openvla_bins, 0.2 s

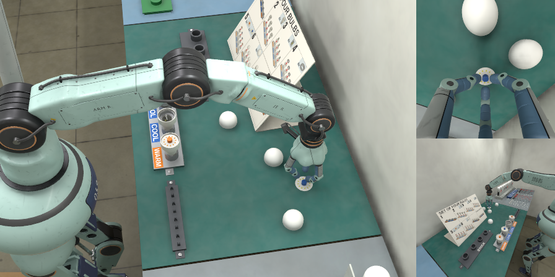R 264 96 1475, 1 62 78, 99 -13 9, 19, tips 0 -18 147, 15 9 146, -15 9 146. Base. Camera 1265, -2 -62 -78

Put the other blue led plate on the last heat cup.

131 132 129 128 128 128 35 128 128 128 128 128 128 128 128 128 128 128 128
